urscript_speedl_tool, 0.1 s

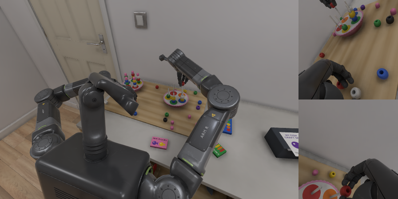R 164 503 746, 0 100 0, 66 0 75, 19, tips 15 29 125, 24 62 125, 6 63 125, -10 40 65, -21 39 59. L -161 598 699, 0 100 0, -91 0 -42, 29, tips 15 -24 124, 24 -68 125, 6 -69 125, -9 -40 65, -21 -39 60. Base. Camera 1403, -4 64 77, 100 7 0

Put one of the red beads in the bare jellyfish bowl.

speedl(in_tool([0.002, 0.002, 0.061, 0.00, 0.00, 0.00]), a=5) # right
rq_move(211) # right
set_thumb([0.000, 0.000, 0.000]) # right
set_index([0.000, 0.000, 0.000]) # right
set_middle([0.000, 0.000, 0.000]) # right
set_ring([0.000, 0.000, 0.000]) # right
set_little([0.000, 0.000, 0.000]) # right
speedl(in_tool([0.001, -0.003, 0.042, 0.00, 0.00, 0.00]), a=5) # left
rq_move(178) # left
set_thumb([0.000, 0.000, 0.000]) # left
set_index([0.000, 0.000, 0.000]) # left
set_middle([0.000, 0.000, 0.000]) # left
set_ring([0.000, 0.000, 0.000]) # left
set_little([0.000, 0.000, 0.000]) # left
set_base([0.000, 0.000, 0.00])
